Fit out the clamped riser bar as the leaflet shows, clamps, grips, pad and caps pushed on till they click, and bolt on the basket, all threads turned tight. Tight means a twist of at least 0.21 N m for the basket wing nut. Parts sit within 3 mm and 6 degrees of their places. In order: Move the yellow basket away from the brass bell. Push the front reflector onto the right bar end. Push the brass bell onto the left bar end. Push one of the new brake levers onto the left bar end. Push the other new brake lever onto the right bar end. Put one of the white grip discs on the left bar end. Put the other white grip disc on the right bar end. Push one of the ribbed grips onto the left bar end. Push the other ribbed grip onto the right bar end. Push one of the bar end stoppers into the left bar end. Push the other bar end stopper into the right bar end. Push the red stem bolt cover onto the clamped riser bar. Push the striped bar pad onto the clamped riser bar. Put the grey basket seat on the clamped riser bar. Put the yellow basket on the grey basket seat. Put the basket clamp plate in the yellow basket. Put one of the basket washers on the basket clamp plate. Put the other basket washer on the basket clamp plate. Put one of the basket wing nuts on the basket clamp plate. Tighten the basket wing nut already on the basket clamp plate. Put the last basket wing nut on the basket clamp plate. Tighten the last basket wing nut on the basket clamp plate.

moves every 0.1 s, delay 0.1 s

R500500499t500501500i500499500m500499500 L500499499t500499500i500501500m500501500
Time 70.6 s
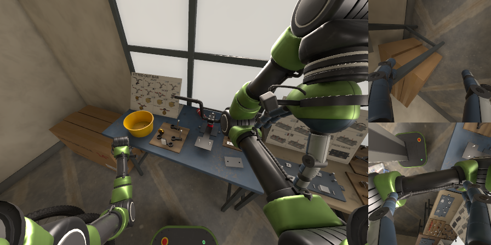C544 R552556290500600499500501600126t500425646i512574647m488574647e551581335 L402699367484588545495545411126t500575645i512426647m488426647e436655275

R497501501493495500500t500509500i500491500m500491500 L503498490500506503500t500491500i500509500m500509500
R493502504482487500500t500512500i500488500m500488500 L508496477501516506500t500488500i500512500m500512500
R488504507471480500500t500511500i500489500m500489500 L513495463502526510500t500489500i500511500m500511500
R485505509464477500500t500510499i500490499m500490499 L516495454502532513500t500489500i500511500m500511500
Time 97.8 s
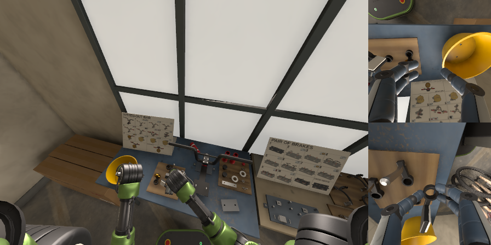C544 R479694316469594490488485402022t500481645i512519646m488521647e553661245 L433675325501597524407492536044t500531646i512470647m488470647e445660228

R521476499481537523500 L547553511485515502500
R523480500480538522500 L544550509486514502500
R524483501479538521500 L539543507489513502500
R525486502478538520500 L527529504492509501500
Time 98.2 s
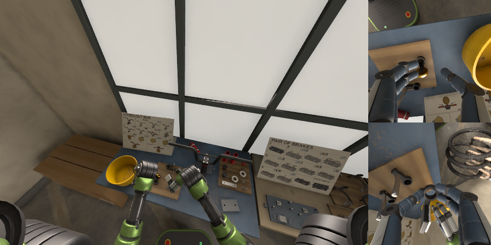C544 R485686316442581490459461418022t500481645i512519646m488521647e557661240 L447691328501600507414497550044t500531646i512470647m488470647e444660234

R525488502478538520500 L516516502
R526489503477538519500
R526491503477538519500 L502502500500501500500
R527491504476538519500 L501500499
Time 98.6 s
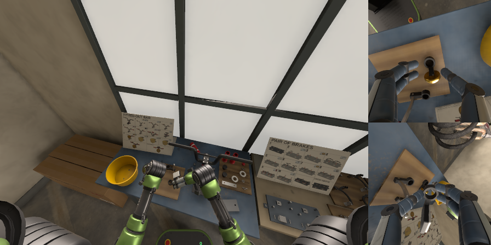C544 R492681317424565501443434451022t500481645i512519646m488521647e560660234 L453699329500600500418500557044t500531646i512470647m488470647e444661238

R527493504476538518500
R527493504475537518500
R528493504475537518500
R528494503475537519500
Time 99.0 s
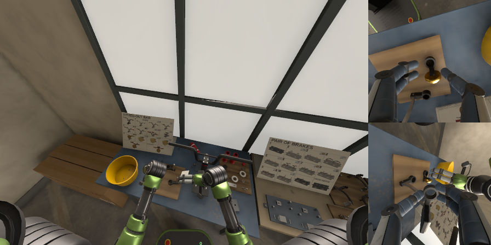C544 R499679319417552518446416493022t500481645i512519646m488521647e560660228 L453699329500600500418500557044t500531646i512470647m488470647e444661238

R528494503475537519500
R529495503474536519500
R529494504474535519500
R530495504473535519500
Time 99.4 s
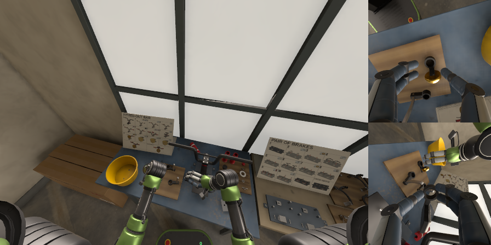C544 R508677321418543538469411534022t500481645i512519646m488521647e558659222 L453699329500600500418500557044t500531646i512470647m488470647e444661238

R530495504474535520500
R531495503473535520500
R531495503473535521500
R532494503473534522500
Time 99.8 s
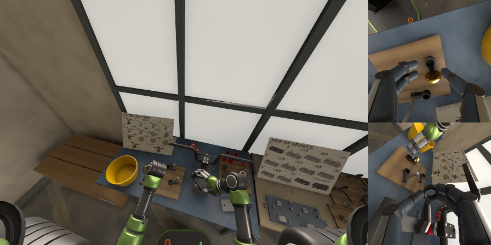C544 R517675322427540556505422563022t500481645i512519646m488521647e555658219 L453699329500600500418500557044t500531646i512470647m488470647e444661238

R533494504473533522500
R534494504473532523500
R534494504473532524500
R535493503473532525500
